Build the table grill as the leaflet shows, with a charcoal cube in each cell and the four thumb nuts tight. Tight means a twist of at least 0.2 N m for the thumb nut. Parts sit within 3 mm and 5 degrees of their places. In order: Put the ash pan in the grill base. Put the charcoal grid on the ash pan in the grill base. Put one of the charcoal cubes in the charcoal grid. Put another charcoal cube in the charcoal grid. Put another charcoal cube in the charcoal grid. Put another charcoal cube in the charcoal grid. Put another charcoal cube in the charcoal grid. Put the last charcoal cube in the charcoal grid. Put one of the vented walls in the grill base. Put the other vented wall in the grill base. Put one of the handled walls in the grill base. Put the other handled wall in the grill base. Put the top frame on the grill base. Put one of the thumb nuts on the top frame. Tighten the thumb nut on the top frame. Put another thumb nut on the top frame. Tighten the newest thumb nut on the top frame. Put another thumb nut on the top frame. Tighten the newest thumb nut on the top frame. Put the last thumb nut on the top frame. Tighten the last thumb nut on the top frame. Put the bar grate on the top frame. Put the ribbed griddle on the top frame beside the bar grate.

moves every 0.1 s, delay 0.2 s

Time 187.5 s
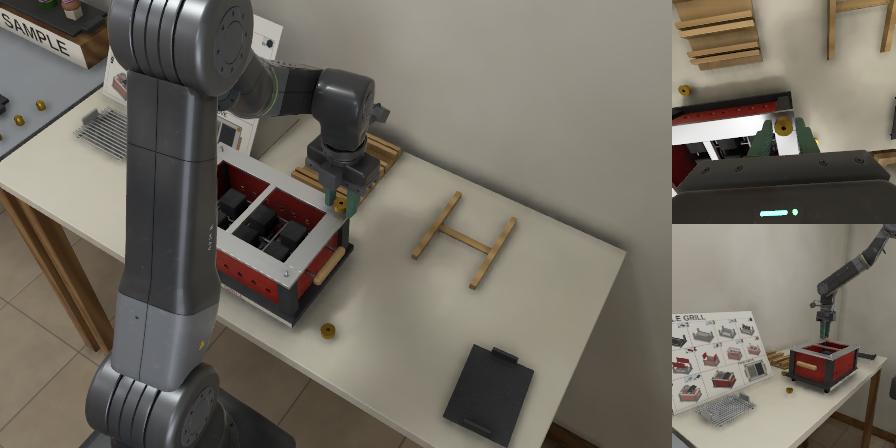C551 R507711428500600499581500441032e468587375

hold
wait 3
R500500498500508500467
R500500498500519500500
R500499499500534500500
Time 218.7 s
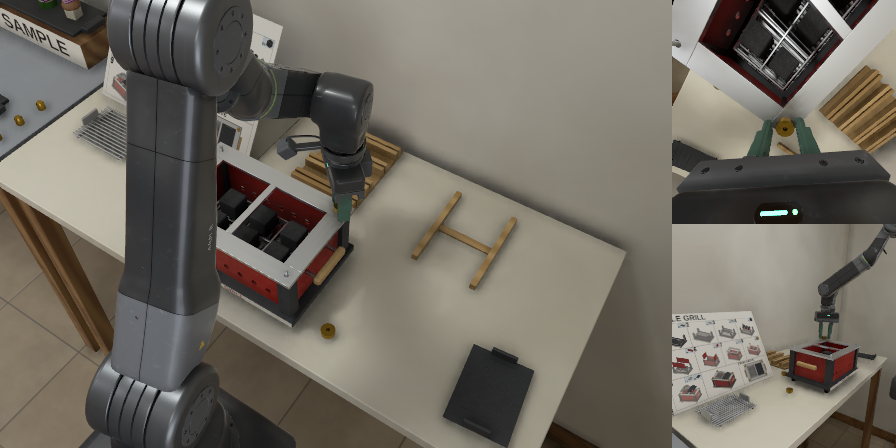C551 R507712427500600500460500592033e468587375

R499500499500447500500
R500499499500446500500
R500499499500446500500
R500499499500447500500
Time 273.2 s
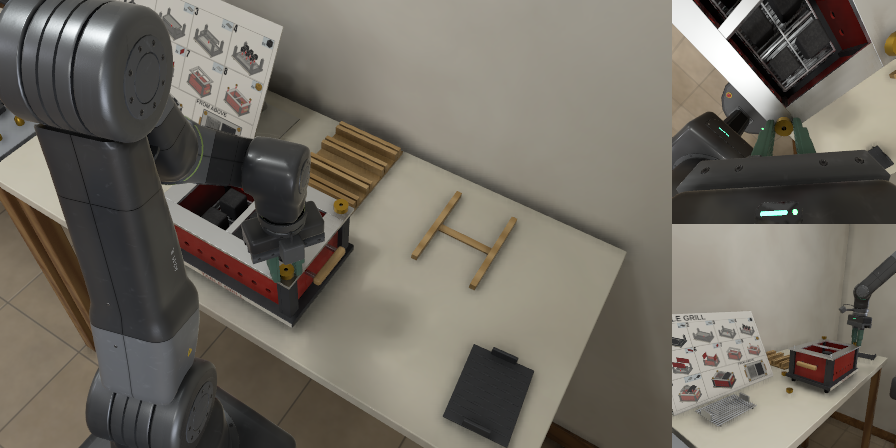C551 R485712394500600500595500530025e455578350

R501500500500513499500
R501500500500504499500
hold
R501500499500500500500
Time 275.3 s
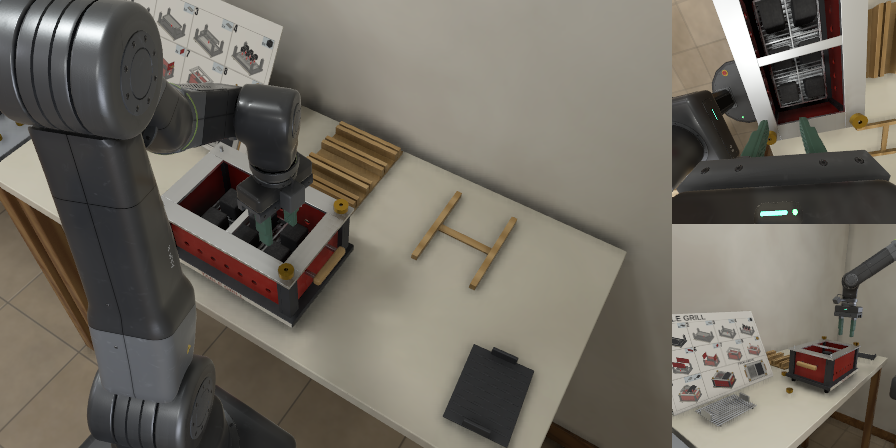C551 R481702410499600497551503586044e454579352

R494502522500450502500
R494502522501450503500
R494502523501451503500
R494502523500451503500
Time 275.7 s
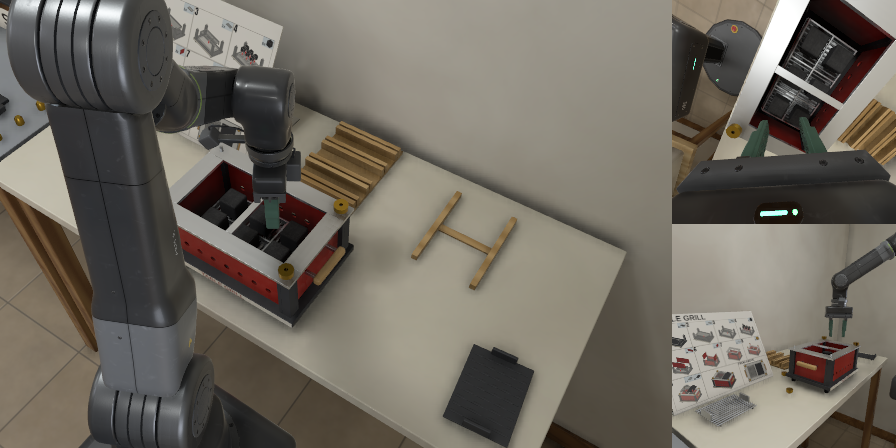C551 R478703420498600496479503598044e454581361

R494502523500451503500
R495502523501451503500
R494502522501450504500
R494502522501450504500
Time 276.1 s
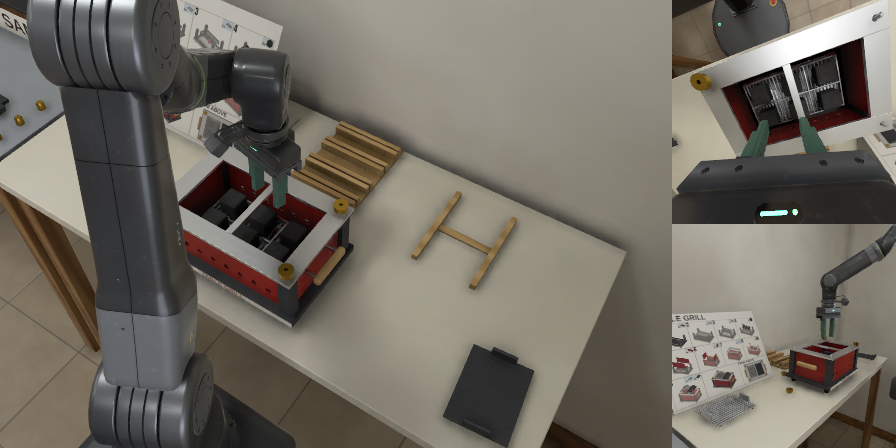C551 R476704429497600494424501565044e454583367

R494502522501451504500
R494502522502451504500
R494502522502451504500
R494501522502451504500
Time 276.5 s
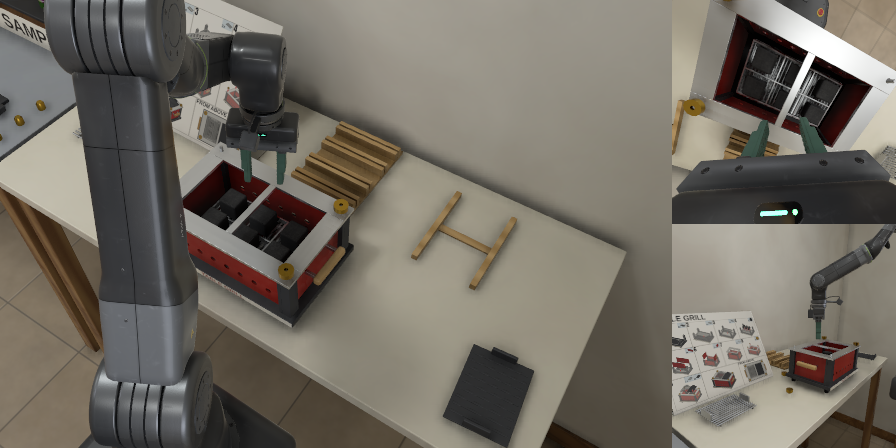C551 R473706441495600493401495487044e454587378

R494502522502451504500
R495502522502451505500
R495502522502450505500
R494501522502450505500
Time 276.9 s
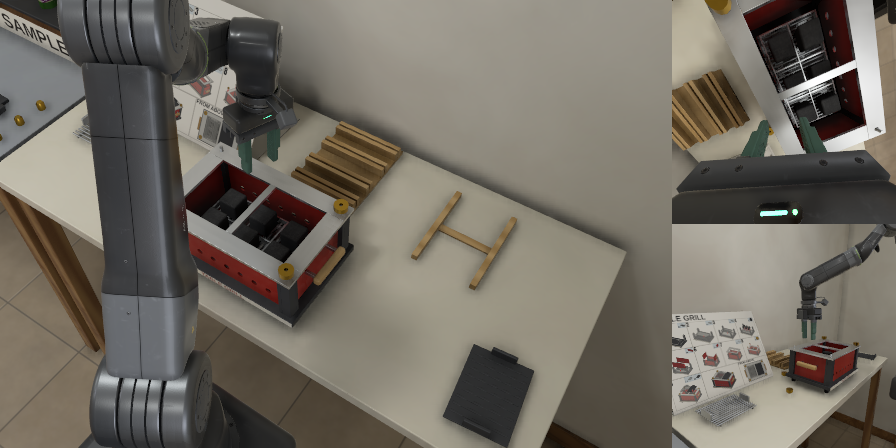C551 R471707451494600492436490424044e453591386

R494501522502451505500
R494502522502451505500
R494504522503451506500
R494511522503453506500
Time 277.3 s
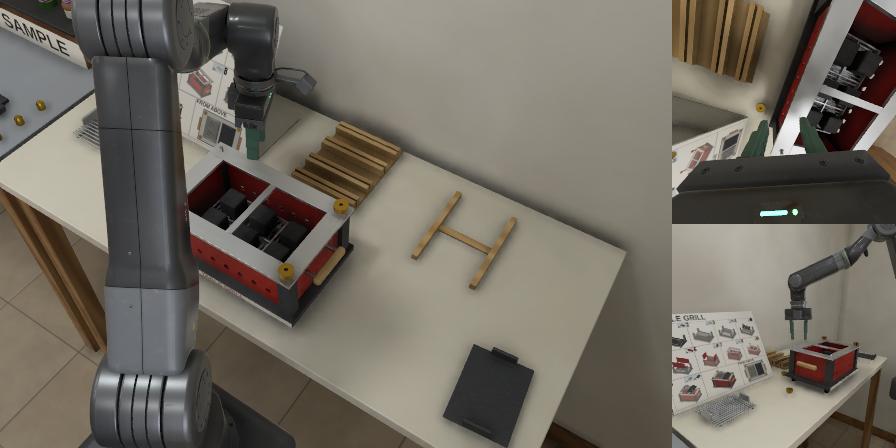C551 R468708461494599489506490401044e452597394

R495521520503455505500
R496532516502463504500
R497538511502472504500
R498535508502479503500
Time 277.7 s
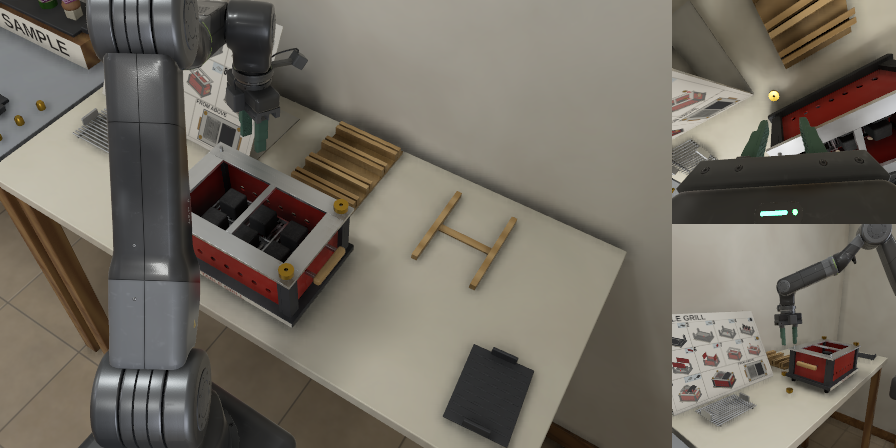C551 R466715470493599489561495421044e452602401

R499528506502484502500
R499519504501489501500
R499513502501493501500
hold
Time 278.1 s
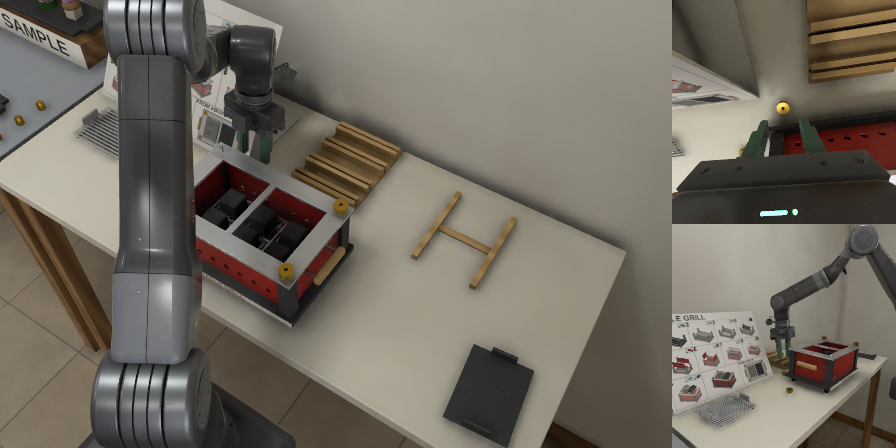C551 R465730474493599488583499444044e451613411

R500501499
R500499498500500500500
hold
hold
hold
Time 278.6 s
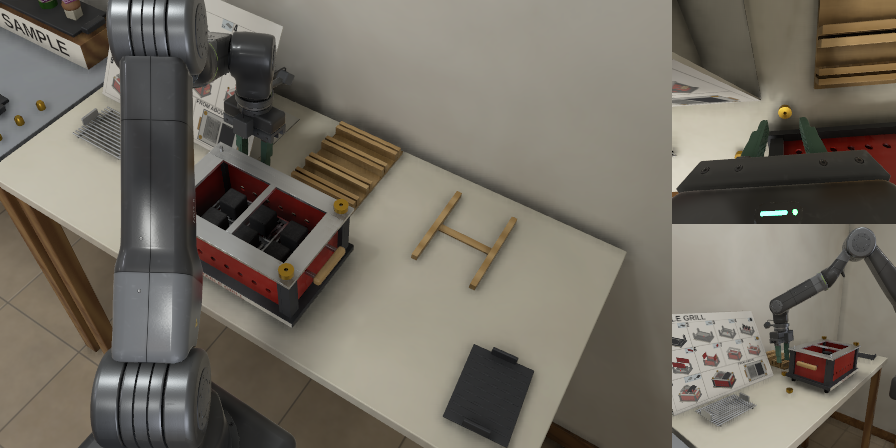C551 R465732474493599488584500446044e451614412

hold
R501498499
R501498498
hold
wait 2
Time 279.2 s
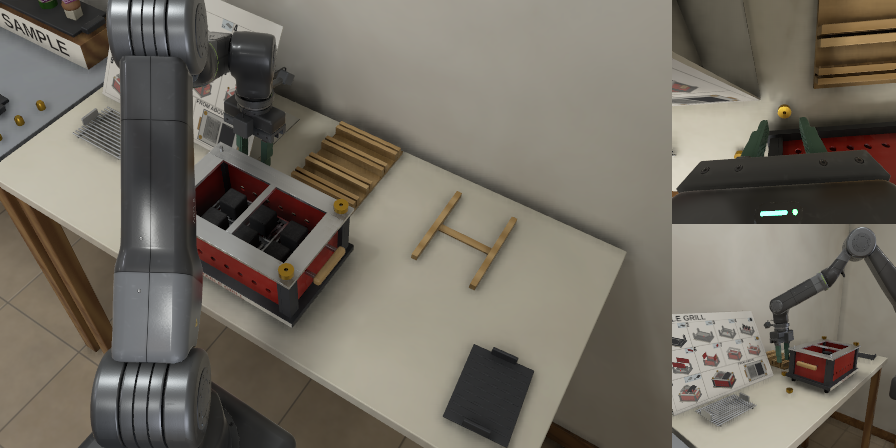C551 R465731474493599488584500446044e451613412

R500506497
R500514495
R499521494
R498524495
R498522496
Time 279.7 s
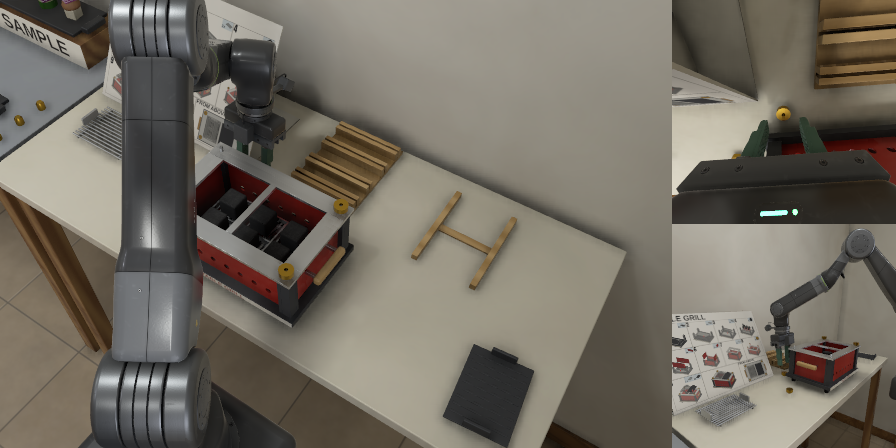C551 R465737473493599488584500446044e451616414

R499518496
R499513497
R499508498
R500503498
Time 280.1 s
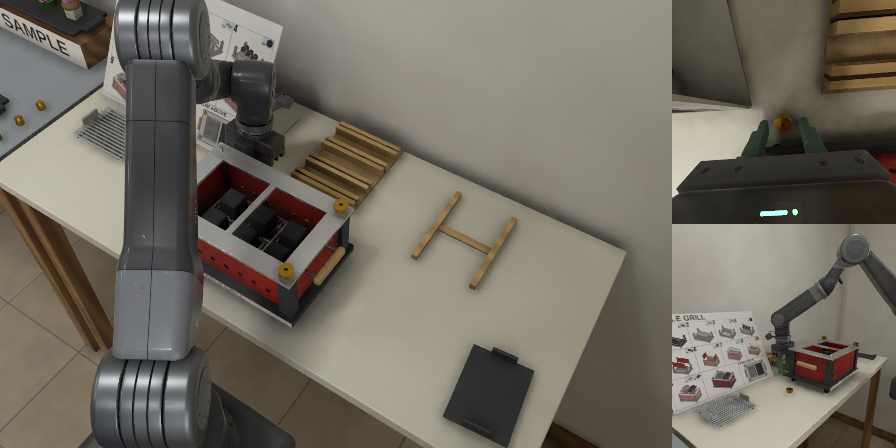C551 R464746472493599488584500446044e451620417

hold
R501499499
hold
hold
hold
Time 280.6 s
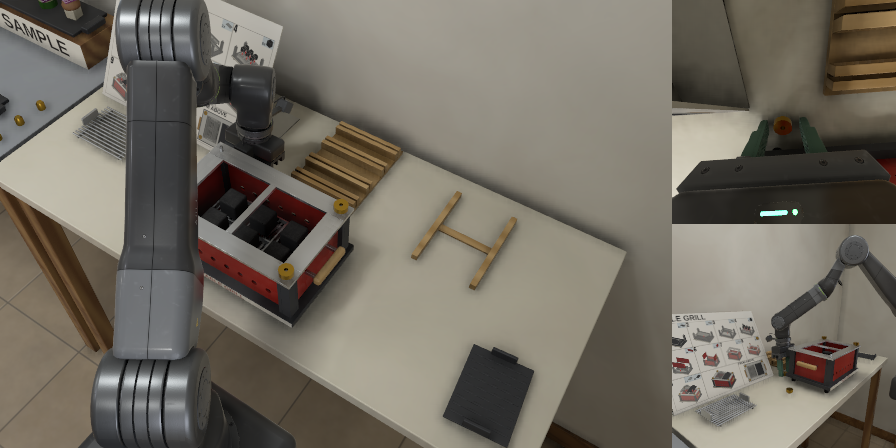C551 R464747471493599488584500446044e451620418

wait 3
R500499499500500500460
R500499499500500500460
R500499499500500500460
hold
R500499498500500500468
hold
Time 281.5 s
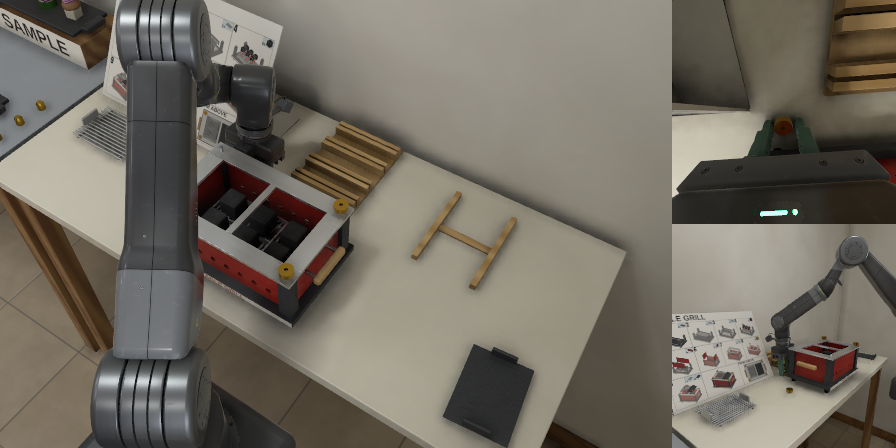C551 R464747472493599488584500446025e451620418

R501493500
R502482501
R502469502
R502458503
R500451501500498500500
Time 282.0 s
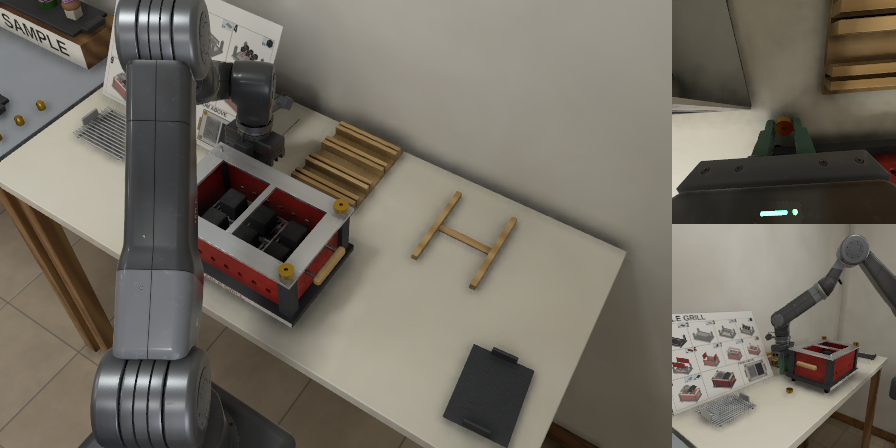C551 R464742472493599488584500446025e451617415

R497448496500495500500
R493447492500492500500
R490447491500491500500
R486453488500487501500
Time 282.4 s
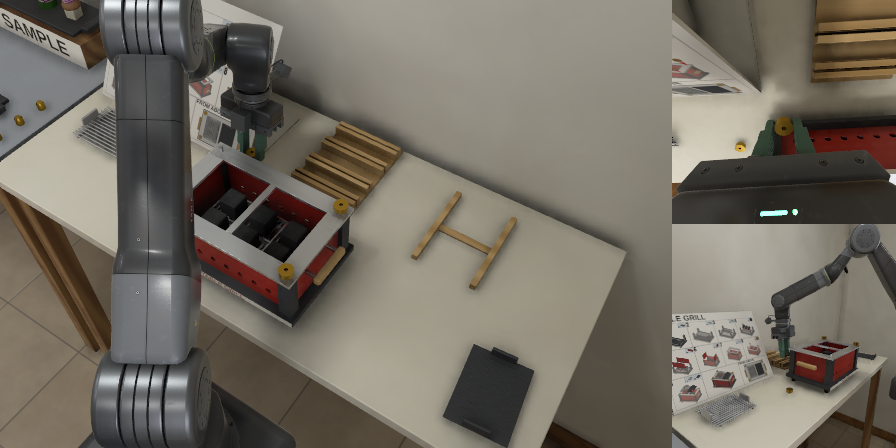C551 R463721472493599488587500450025e450606405

R481464483500482501500
R480481482500481500500
R482500485500483500500
R488512490500488500500
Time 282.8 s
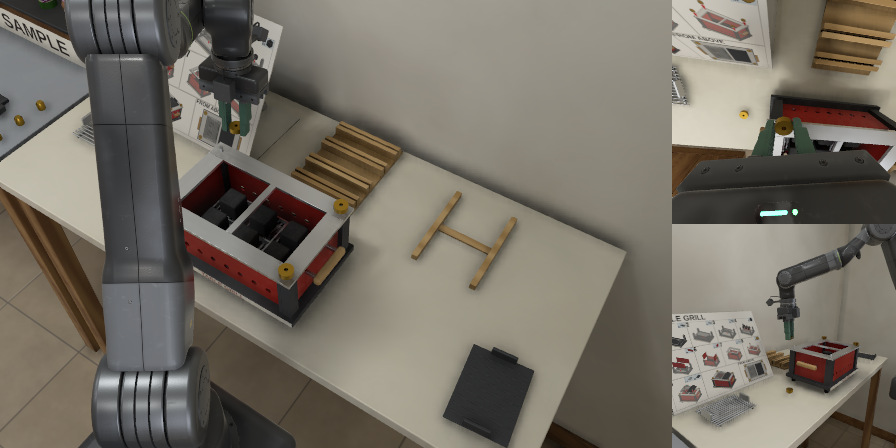C551 R456703466496599487596500471025e446597394

R495514494499494500500
R499509497
R500503498
hold
